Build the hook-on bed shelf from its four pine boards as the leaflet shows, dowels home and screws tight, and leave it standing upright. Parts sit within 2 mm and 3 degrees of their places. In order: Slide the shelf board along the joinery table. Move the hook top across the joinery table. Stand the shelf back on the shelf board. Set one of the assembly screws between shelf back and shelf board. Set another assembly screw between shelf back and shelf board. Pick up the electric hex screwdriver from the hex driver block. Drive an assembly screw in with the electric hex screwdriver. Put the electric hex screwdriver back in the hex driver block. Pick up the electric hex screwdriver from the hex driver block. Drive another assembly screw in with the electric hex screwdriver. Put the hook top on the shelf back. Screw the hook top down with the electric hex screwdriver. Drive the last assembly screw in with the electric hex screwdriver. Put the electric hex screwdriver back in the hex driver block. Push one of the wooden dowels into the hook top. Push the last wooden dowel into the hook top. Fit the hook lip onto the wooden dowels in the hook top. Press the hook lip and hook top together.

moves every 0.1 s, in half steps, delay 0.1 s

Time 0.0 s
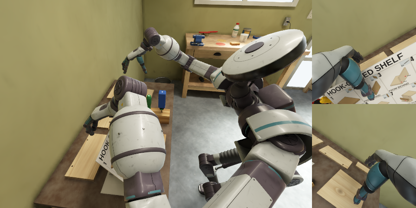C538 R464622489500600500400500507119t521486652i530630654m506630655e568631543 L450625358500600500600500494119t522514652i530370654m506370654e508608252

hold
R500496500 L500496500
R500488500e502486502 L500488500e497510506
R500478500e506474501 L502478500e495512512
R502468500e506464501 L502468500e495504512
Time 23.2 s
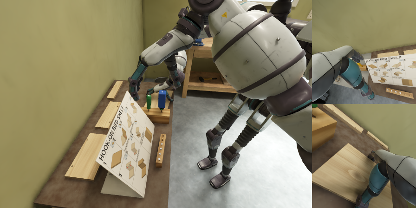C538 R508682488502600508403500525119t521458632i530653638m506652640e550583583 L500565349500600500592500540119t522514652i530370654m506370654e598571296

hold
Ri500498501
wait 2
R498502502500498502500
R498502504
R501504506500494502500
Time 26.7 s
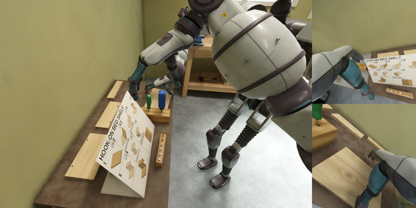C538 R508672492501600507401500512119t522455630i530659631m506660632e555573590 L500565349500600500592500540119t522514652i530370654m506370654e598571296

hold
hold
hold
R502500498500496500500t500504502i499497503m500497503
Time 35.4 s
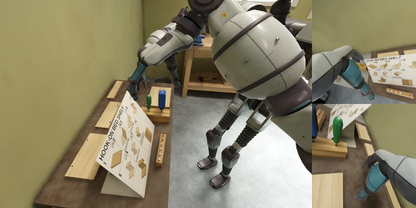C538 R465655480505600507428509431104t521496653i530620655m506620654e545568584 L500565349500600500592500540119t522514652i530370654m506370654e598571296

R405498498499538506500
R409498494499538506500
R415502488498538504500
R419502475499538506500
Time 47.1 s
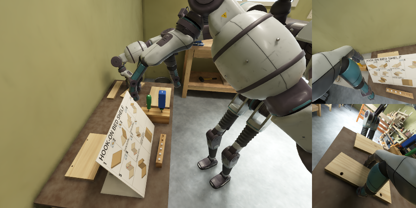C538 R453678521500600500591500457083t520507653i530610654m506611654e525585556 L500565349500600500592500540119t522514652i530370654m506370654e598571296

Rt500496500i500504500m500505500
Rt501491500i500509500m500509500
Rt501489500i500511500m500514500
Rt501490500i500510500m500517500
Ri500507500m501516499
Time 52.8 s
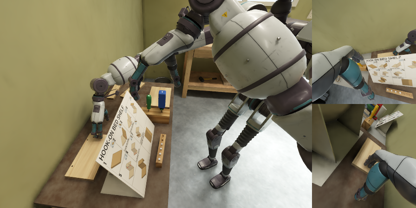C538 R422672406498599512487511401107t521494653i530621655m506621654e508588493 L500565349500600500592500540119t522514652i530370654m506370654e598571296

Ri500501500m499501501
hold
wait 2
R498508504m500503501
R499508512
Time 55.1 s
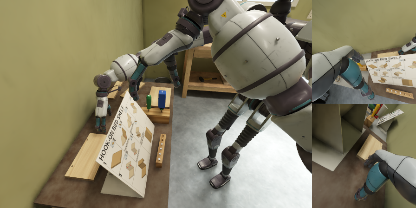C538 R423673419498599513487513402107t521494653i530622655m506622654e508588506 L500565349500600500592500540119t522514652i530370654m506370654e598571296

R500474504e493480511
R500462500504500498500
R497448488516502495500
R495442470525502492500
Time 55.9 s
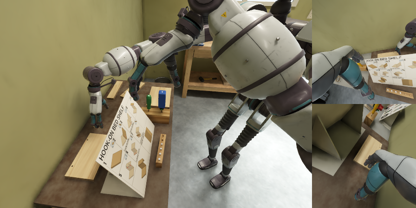C538 R423654412505593536487536408108t521494653i530622655m506622654e504573486 L500565349500600500592500540119t522514652i530370654m506370654e598571296

R498472482518502496500
R499480488512502497500
hold
hold
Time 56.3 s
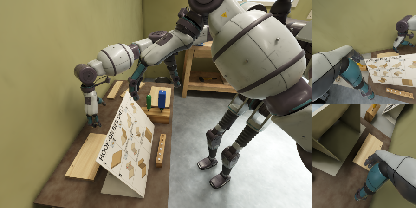C538 R422649409508589545486546412108t521494653i530622655m506622654e504570476 L500565349500600500592500540119t522514652i530370654m506370654e598571296

hold
hold
hold
R500500504
R501500508 B501501502
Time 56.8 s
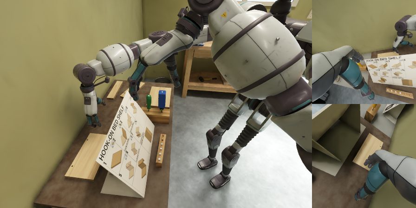C538 R422648409508588546487547413108t521494653i530622655m506622654e504570475 L500565349500600500592500540119t522514652i530370654m506370654e598571296

R499500514 B502501503
R500500518500502500500 B502501505
R502502522 B503501506
R502502528500504500500e495494537 B504502507
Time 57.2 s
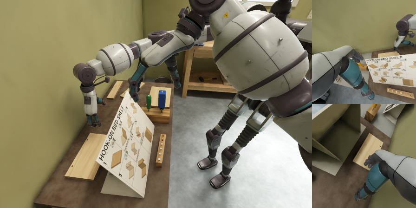C538 R422648410508588546487547413108t521494653i530622655m506622654e503570477 L500565347500600500592500540119t522514652i530370654m506370654e599571295

R501500534500504500500 B504503508
R502500540500504500500 B505503509
R504502544500504500500 B505503510
R502500550500504500500 B506503512
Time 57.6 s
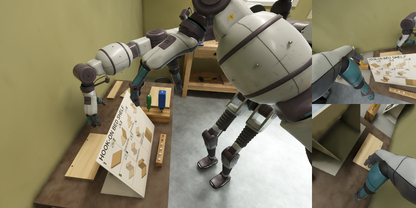C538 R422648409508588546486547413108t521494653i530622655m506622654e500569481 L501565342500600500591500542119t522514652i530370654m506370654e601571292

R503500554500506498500 B507503513
R503500558500506498500 B507504514
R501500562500506498500e500494564 B507505515
R504500566500506500500e500492568 B508505516
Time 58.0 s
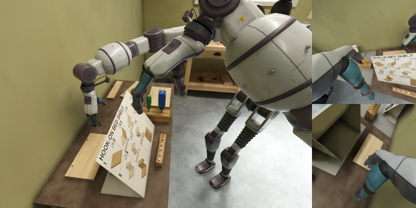C538 R422648410508588546487547413108t521494653i530622655m506622654e495569486 L504565333500600500589500546119t522514652i530370654m506370654e607571287

R504498568500508500500e504494572 B509505517
R505500574500508500500e507496574 B510505518
R505504580500508498500e507498576 B510505519
R503502582500508498500e509496578 B510505520
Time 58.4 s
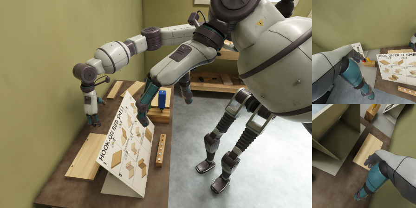C538 R422648410507588546486547413108t521494653i530622655m506622654e492568490 L507565323500600500586500550119t522514652i530370654m506370654e611571283

R504500586500508498500e511496579 B510506521
R506498588500510500500e513494581 B511506522
R508498590500510500500e515494583 B511506522
R506502592500510498500e517494583 B511507523
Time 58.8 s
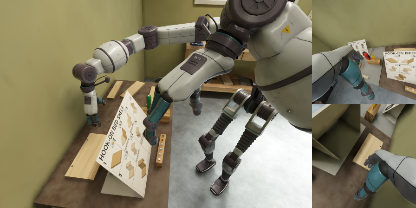C538 R422648410507588546486547413108t521494653i530622655m506622654e487566494 L512565309500600500583500556119t522514652i530370654m506370654e620571275

R505504598500510498500e517494583 B512507523
R505500598500510498500e522492584 B512507524
R505498598500510500500e524490584 B512507524
R507502602500510500500e526492584 B513507525
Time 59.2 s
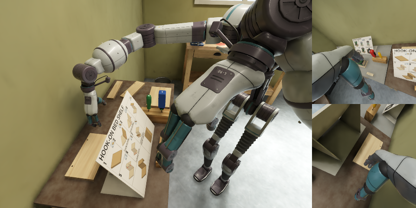C538 R422648410508589546486546412108t521494653i530622655m506622654e484565496 L519565295500600500579500562119t522514652i530370654m506370654e629571268

R509500604500510498500e526490584 B513507525
R507500602500510498500 B513507525
R507502604502510498500 B513507525
R505498604502510500500 B513508526
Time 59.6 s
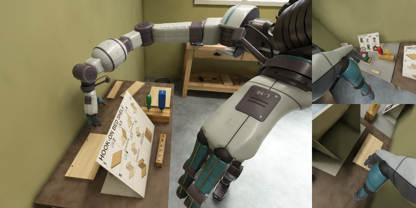C538 R423648410508589546486546412108t521494653i530622655m506622654e482563497 L527565281500600500574500567119t522514652i530370654m506370654e638571262

R507500606500510500500 B513508526
R507500604500510500500 B513507526
R507500604500510498500 B513507525
R505500604500510498500 B513507525
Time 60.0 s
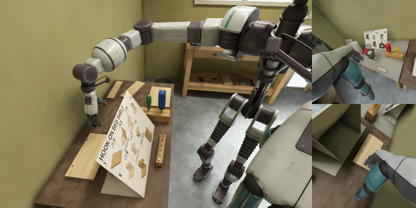C538 R423648409507589546487547413108t521494653i530622655m506622654e482560496 L536565266500600500568500573119t522514652i530370654m506370654e649571257

R505502604500510500500 B512507525
R507500602500510500500 B512507525
R509500602500510500500 B512508525
R507498600500510498500 B513507524
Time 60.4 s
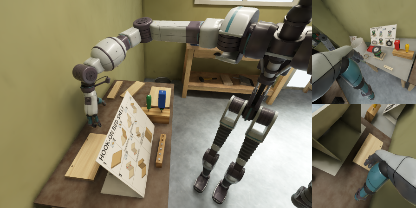C538 R422648410507589546487546412108t521494653i530622655m506622654e482557495 L545565255500600500564500577119t522514652i530370654m506370654e657571253

R506500596502510498500 B512507524
R504500594502510500500 B512507523
R504502592500510500500 B512507523
R506498590500510500500 B511506522
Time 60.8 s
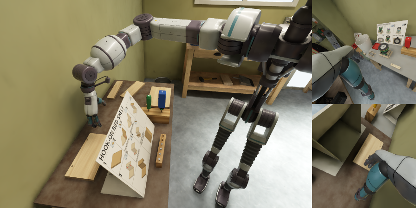C538 R423648409508588546487547413108t521494653i530622655m506622654e483552492 L555565243500600500558500581119t522514652i530370654m506370654e667571249

R506500586500508500500e535482553 B510506521
R506500586500508498500e534486549 B510506520
R505500582500508498500 B510505520
R505502576500508500500 B510505519
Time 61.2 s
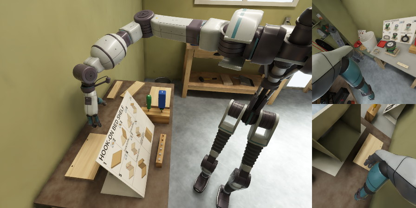C538 R423648409508589546487546412108t521494653i530622655m506622654e485547489 L567565232500600500552500585119t522514652i530370654m506370654e679571246

R504504572502508500500 B509505518
R504500570502506500500 B509505517
R504498564500506500500 B508505516
R503498562500506500500 B508504515
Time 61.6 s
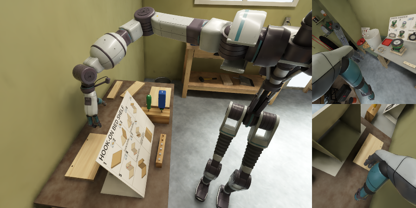C538 R423648409508588546487547413108t521494653i530622655m506622654e486543485 L575565225500600500548500588119t522514652i530370654m506370654e686571244

R503500558500506500500 B507504514
R503500552500504500500 B506503512
R502500546500504500500e520496524 B506503511
R502500542500504500500 B505503510
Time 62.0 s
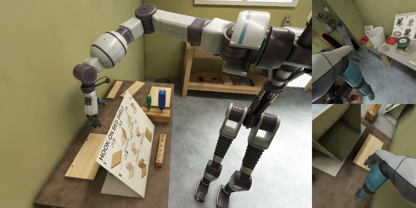C538 R423648409507588546487547413108t521494653i530622655m506622654e488541482 L582565219500600500544500590119t522514652i530370654m506370654e692571243

R501502536500504500500 B505503509
R501500532500504500500 B504502508
R500500528 B503502507
R500500522500502498500 B503502506
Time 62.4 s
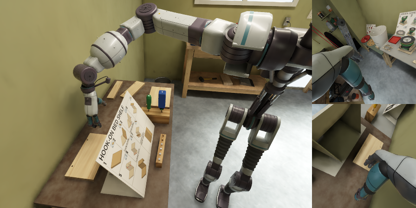C538 R423648409508588546486547413108t521494653i530622655m506622654e489540480 L586565216500600500542500591119t522514652i530370654m506370654e695571243

R501500516 B502501504
R501500510 B501500503
R501502508 B501500501
hold
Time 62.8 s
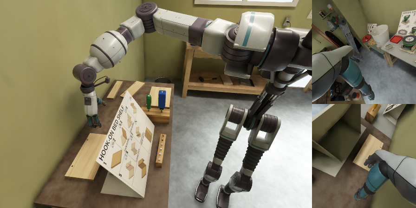C538 R423648408508588546487547412108t521494653i530622655m506622654e489539479 L589565214500600500541500591119t522514652i530370654m506370654e697571243

hold
hold
R499500490
R496502474
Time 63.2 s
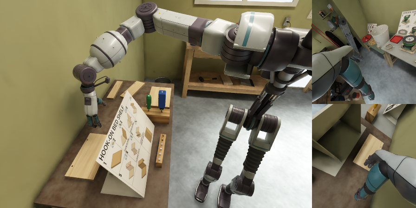C538 R423648409508588546487547412108t521494653i530622655m506622654e489539479 L589565214500600500541500591119t522514652i530370654m506370654e697571242

R494506450
R490510429
R486512409500498500500
R485512395
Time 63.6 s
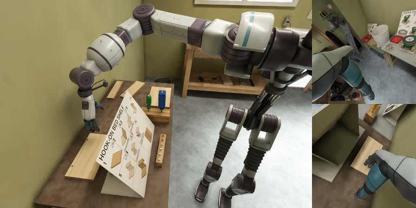C538 R421650397508588546487547412108t521494653i530622655m506622654e482542470 L589565215500600500541500591119t522514652i530370654m506370654e697571242

R486514389
R484512391500498502500
R486512393
R486512393
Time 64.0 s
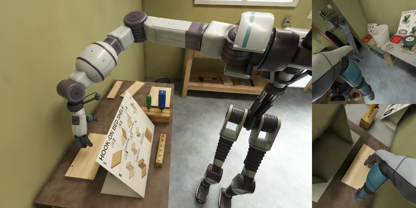C538 R418652377508588546488547412108t521494653i530622655m506622654e475547458 L589565214500600500541500591119t522514652i530370654m506370654e697571242

R485516397
R486518405498498502500
R489524421
R492528436
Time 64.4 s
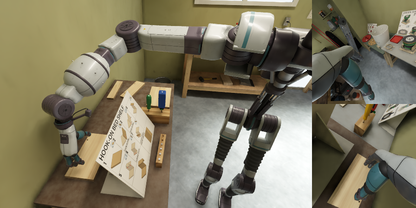C538 R415656353507588546489547412108t521494653i530622655m506622654e466555438 L589565214500600500541500591119t522514652i530370654m506370654e697571242

R496530456
R497528470e491510465
R498522482
R497512488
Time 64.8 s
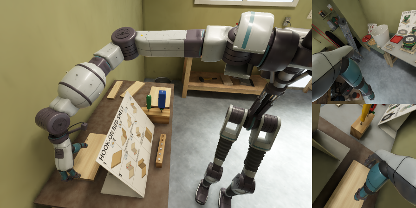C538 R414662345507588546489547412108t521494653i530622655m506622654e465558431 L589565214500600500541500591119t522514652i530370654m506370654e697571242

R500508496
hold
hold
hold
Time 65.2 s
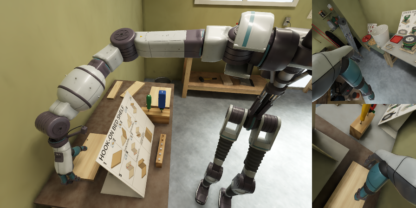C538 R414663343506589546489546412108t521494653i530622655m506622654e464559429 L589565214500600500541500591119t522514652i530370654m506370654e697571242

R500504498
R500508498
R500516496
R500522496
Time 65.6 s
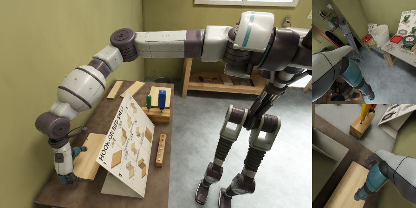C538 R414665343507589546489546412108t521494653i530622655m506622654e464559429 L589565214500600500541500591119t522514652i530370654m506370654e697571242

R502526498500498500500
R502524504
R501514512
R502504522
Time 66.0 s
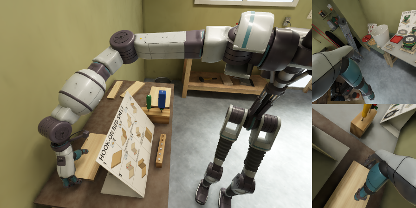C538 R414670343506589546490546412108t521494653i530622655m506622654e464561428 L589565214500600500541500591119t522514652i530370654m506370654e697571242

R505500538
R507500552
R507500562
R508500564i500498500
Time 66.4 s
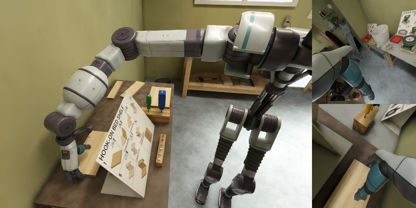C538 R415670353506589546490546412109t521494653i530623654m506623654e466558436 L589565214500600500541500591119t522514652i530370654m506370654e697571243

R507500562
R507500562m501499501
R507500562
R507500562m500498501
